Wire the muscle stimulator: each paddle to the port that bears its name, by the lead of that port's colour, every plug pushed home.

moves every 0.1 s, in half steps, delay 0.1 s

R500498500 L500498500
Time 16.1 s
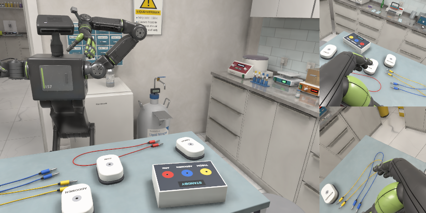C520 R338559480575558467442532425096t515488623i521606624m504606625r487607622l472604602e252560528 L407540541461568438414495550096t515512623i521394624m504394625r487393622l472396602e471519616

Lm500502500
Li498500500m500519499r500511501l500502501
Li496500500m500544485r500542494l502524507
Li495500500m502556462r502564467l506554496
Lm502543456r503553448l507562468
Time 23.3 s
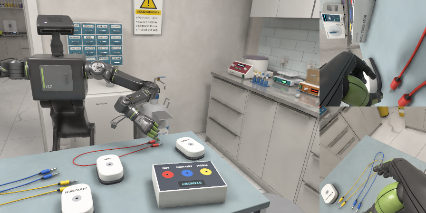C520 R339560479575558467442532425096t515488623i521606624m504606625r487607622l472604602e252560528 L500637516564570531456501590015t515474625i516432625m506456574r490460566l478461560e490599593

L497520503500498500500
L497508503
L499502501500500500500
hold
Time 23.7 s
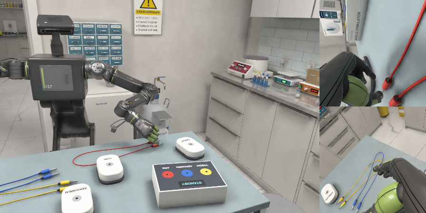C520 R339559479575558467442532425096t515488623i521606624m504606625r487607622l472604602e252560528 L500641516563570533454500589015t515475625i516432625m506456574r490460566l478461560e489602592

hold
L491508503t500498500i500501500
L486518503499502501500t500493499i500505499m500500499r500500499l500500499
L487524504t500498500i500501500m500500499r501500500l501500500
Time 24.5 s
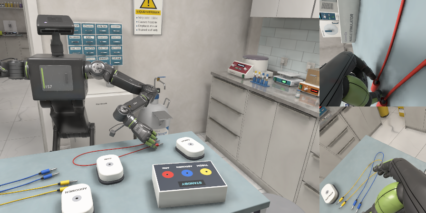C520 R339559479575558467442532425096t515488623i521606624m504606625r487607622l472604602e252560528 L498647516563571531455500590012t514472624i515434625m506456574r490460566l479461560e488605592

hold
hold
Lt501495500i500504500
L500500503
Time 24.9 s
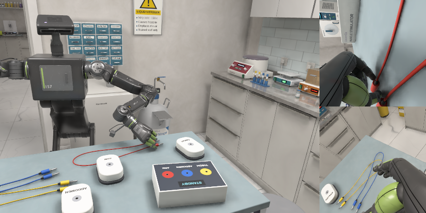C520 R338559479575558467442532425096t515488623i521606624m504606625r487607622l472604602e252560528 L498647516563571531455500590012t514473624i515434625m506457575r490460566l479461560e488605592

Li501505500
L500500503t501496500i501506500
Lt501496500i501506500
L499500504t500496500i501507500
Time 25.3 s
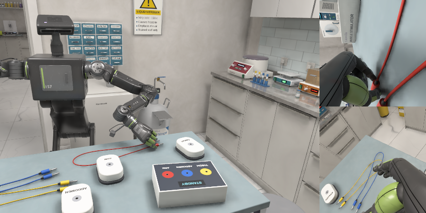C520 R339560479575558467442532425096t515488623i521606624m504606625r487607622l472604602e252560528 L498647516563571531456500590005t515467624i515437626m506457575r490460566l479461560e488604592

Lt500501500i501508499
Lt500496499i501508498m500500499r500500499
L500498503t501490497i502512496m500500497r500500497l500500498
L499486501t502484494i503515494l500500497
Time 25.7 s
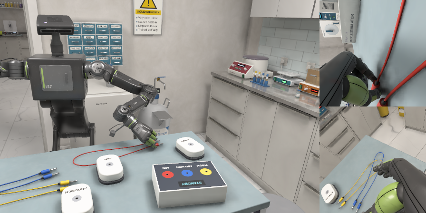C520 R339560479575558467442532425096t515488623i521606624m504606625r487607622l472604602e252560528 L498647516563571531456500590004t515468625i515440626m506456574r490460566l479461560e488604592

L499470501499498501500t502484495m500500497r500500497
L500454497490496501500t501489497i501509497m500500497r500500497l501500497
L501446493482492501500t501494498i500505498m500500497r500500497
L502442487472486503500m500500497r500500497l501499498
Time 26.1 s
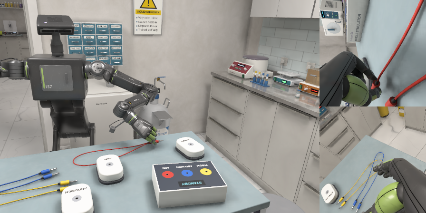C520 R339559479575558467442532425096t515488623i521606624m504606625r487607622l472604602e252560528 L498640515562573529454504589003t515467624i516441626m506456570r490460562l479461556e489603592

L503442480466484505500t501493498i501506498m500500497r500499497l500499498
L503444475465486507500m500500497
L504448468466486508500
L505452462465486510500m500500498r499499499l500499499e496504479
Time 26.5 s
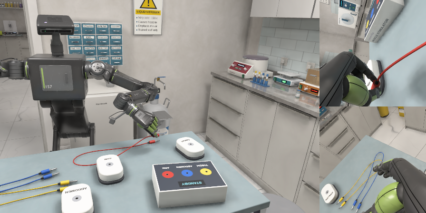C520 R339559479575558467442532425096t515488623i521606624m504606625r487607622l472604602e252560528 L498629510556581517444522580004t515467624i516440626m506456567r490459559l479460554e489601591

L506456458465488510500
L507460453466488511500
L509464449466488514500
L509468446465490515500
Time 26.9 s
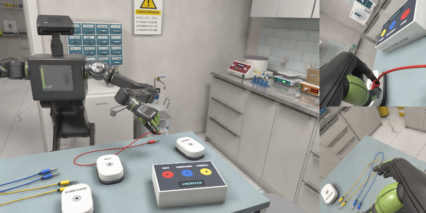C520 R339559479575558467442532425096t515488623i521606624m504606625r487607622l472604602e252560528 L500620498546589498433537564004t515467624i516440626m507456565r490459558l478459553e487604585

L509472443465490515500
L510474442466490517500
L512476441467490518500
L513480442469490520500
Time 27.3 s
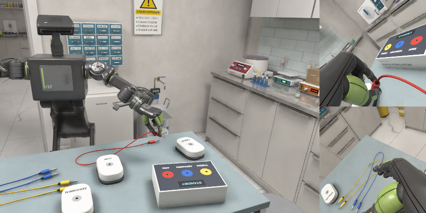C520 R339559479575558467442532425096t515488623i521606624m504606625r487607622l472604602e252560528 L502615485536591480424541551004t515467624i516440626m507456565r490459558l478459553e484607579

L512482441470492521500r500499499e481508460
L513482439470492521500t501491498i501508498l500500499e479504459
L512482438469490522500t501490497i501509497m500499498e475504455
L512484438470490524500t502489497i502510497r500499498
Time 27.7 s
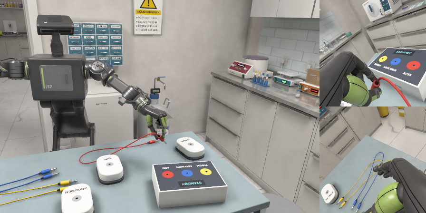C520 R339559479575558467442532425096t515488623i521606624m504606625r487607622l472604602e252560528 L505611469522589460413536534004t515467624i516440626m507456565r490458558l478459552e478610567

L515486438473490527500t502487496i502512496l500499499
L516486436474490528500t502486496i502513496m500500499
L513488436476488527500t502485495
L515490438476488527500
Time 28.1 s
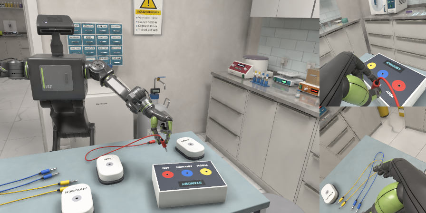C520 R339560479575558467442532425096t515488623i521606624m504606625r487607622l472604602e252560528 L507609456509584446406525523003t515466624i516441626m507455563r490457556l478458551e473609558

L515494438477488528500i502514495
L515500446480488525500
L512508455484490521500
L509520469489492517500
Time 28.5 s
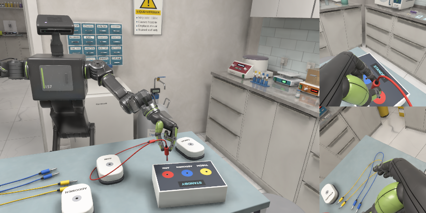C520 R339560479575558467442532425096t515488623i521606624m504606625r487607622l472604602e252560528 L510608442498575434401507512003t515466624i516440626m507455563r490457556l478458551e466604547

L504530482491494511500
L503528494494496506500t502488496i502512496
L500520500t501493498i501507498
L500510503t501494498i501506498
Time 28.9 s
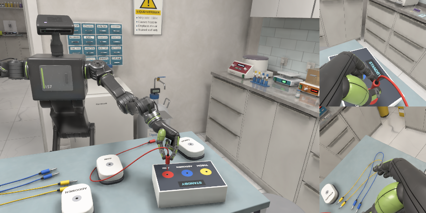C520 R339559479575558467442532425096t515488623i521606624m504606625r487607622l472604602e252560528 L511615438495571430400500508003t515466624i516440626m507455563r490457556l478458551e463603543

Lm500500501r500500501l501501501
hold
Lm500500502
hold
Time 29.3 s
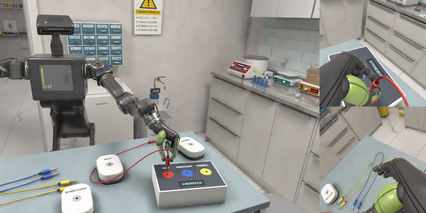C520 R339559479575558467442532425096t515488623i521606624m504606625r487607622l472604602e252560528 L511615438495571430400500508004t515467624i516440626m507455565r490457557l478459552e463603543

hold
L500502503497500500500
L501506504494500503500
L500508506494500503500
L499508504
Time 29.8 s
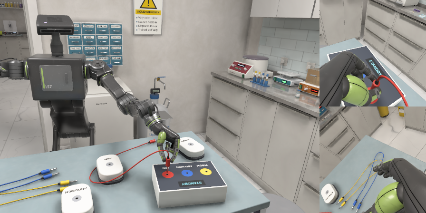C520 R339560479575558467442532425096t515488623i521606624m504606625r487607622l472604602e252560528 L512616438494569428400500508004t515466624i516440626m507455565r490457557l478459552e463604544

L499508501
L499506501499500499500
L499508501
L499508501
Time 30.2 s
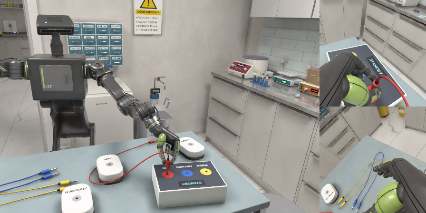C520 R339560479575558467442532425096t515488623i521606624m504606625r487607622l472604602e252560528 L512619438494568427400500508004t515466624i516440626m507455565r490457557l478459552e463606545

L497506503
hold
hold
hold
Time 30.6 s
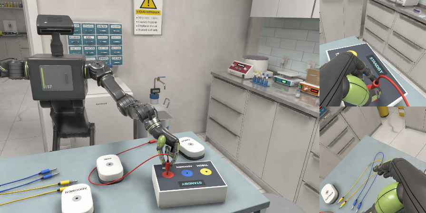C520 R339559479575558467442532425096t515488623i521606624m504606625r487607622l472604602e252560528 L512620438494568427400500508004t515466624i516440626m507455565r490457557l478459552e463606545

Lt502488497i502511497r500500501l500500501
L500500503t503481494i503518494
L500504503t503479492i503520492m500500499r500500499l500500499
L500510503i503521492m500500498
L497518503
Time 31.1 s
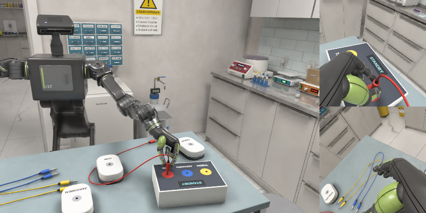C520 R339559479575558467442532425096t515488623i521606624m504606625r487607622l472604602e252560528 L512621438494568427400500508002t516465624i515440626m507455565r490458557l478459552e463607545

L497530503t502478492i504523491r500499499l500499499
L499538501t502474489i505527488
L499540501t503470486i506531485
L497544503t502466483i505534481
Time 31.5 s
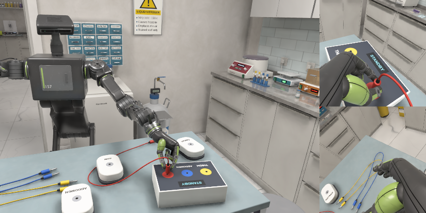C520 R338559480575558467442532425096t515488623i521606624m504606625r487607622l472604602e252560528 L512624438495567426400501508002t518465624i518441626m507455563r490457556l478458551e462608546

L496546501t503463480i507537478
L499534501t503460477i508540475
L500536503i509541474
hold
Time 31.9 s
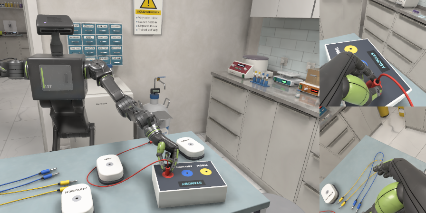C520 R338559480575558467442532425096t515488623i521606624m504606625r487607622l472604602e252560528 L512627438495567426400502508001t518465624i516441625m507455563r490457556l478458551e462609546

L500534500
L500522500
L500510500e506494500
L501502501
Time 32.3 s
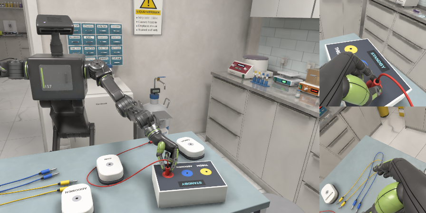C520 R338560480575558467442532425096t515488623i521606624m504606625r487607622l472604602e252560528 L511626438495567426400501508001t517464623i516441625m507455563r490457556l478458551e462609546

L500500503
L500500503
L500500503
hold
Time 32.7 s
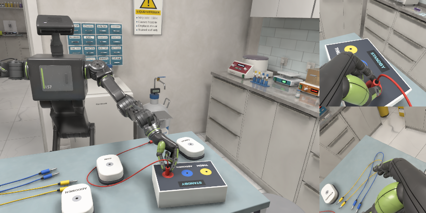C520 R338560479575558467442532425096t515488623i521606624m504606625r487607622l472604602e252560528 L511626438494568427400501508001t516464624i516441625m507455563r490457556l478458551e463608546

hold
L500498503t504469485i507533483
L499496501t501489496i502512496
Lt500501500i500499500
L499494504t500503500i500497500
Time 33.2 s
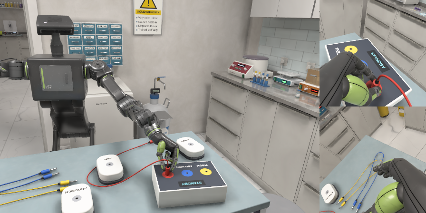C520 R339559479575558467442532425096t515488623i521606624m504606625r487607622l472604602e252560528 L512626438494569427400500508003t516465624i516440625m507455563r490457556l478458551e463608546

L499488510t500504500i499495500
L497478520t500509500i500491500m500500502r500502503l501502502
L488460528t499508500i499493499m500501507r500501503l500501503
L479446532501504496500i500496500m500501505r500502507l500501504
